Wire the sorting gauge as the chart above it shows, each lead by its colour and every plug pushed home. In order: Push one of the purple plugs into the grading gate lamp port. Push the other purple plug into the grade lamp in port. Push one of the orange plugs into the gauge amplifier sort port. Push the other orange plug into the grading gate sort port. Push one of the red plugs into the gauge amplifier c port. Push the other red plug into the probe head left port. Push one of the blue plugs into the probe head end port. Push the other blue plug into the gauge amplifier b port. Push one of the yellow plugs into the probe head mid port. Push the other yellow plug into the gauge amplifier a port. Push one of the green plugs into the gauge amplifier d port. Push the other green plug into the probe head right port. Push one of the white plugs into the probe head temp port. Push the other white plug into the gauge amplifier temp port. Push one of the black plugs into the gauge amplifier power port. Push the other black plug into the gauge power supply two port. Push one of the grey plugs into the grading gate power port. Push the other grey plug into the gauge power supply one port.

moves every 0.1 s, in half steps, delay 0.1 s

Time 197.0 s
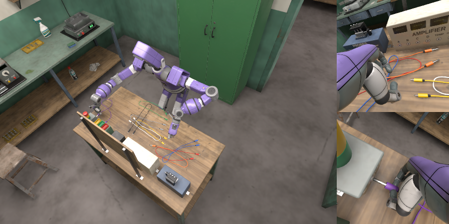C555 R308894535525590464431542558001t518536605i519558607m507545562r490543555e354846602 L476870458477597505522500598013t517473606i517433608m506457574r490459566e562805506

hold
hold
R500500500
hold
R496500495
R491500489
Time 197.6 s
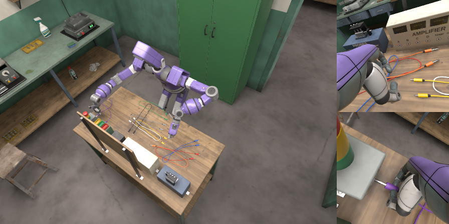C555 R307894535524590464431542558001t518536605i519558607m507545562r490543555e354845601 L476870458477597505522500598013t517473606i517433608m506457574r490459566e562805506

R490500487
R490498487
R489498485
R488498483
R489498485t504517492i504482487
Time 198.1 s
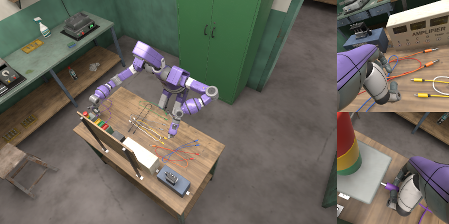C555 R305894532525590464431542558001t517536605i518558607m507545562r490543555e354844597 L476870458477597505522500598013t517473606i517433608m506457574r490459566e562805506

R489498485
R490498482
R489498481
R489496481t504518489i504482488
R493498483
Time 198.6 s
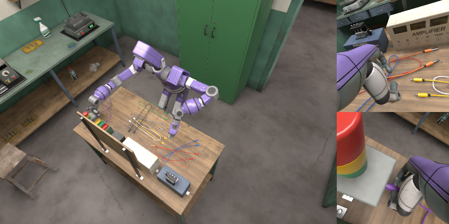C555 R304894530524590464431542559001t516536605i519558607m507545562r490543555e354843594 L477870458477597505522500598013t517473606i517433608m506457574r490459566e562805506

R495498489
hold
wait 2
R496498491
hold
R495498489
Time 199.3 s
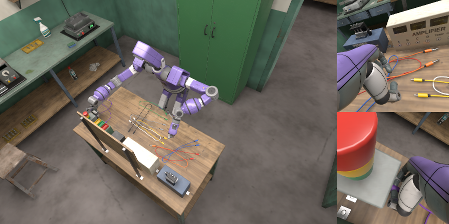C555 R303894529524590464431542559000t516536605i518558607m507545562r490543555e354843592 L477870458477597505522500598013t517473606i517433608m506457574r490459566e562805506

hold
hold
R498498494t503513493i503485491 L481514491499498498500
R499498498t501505498i501494498 L460528482499498494500
R499500498t500499500i500499500 L441540473499498492500
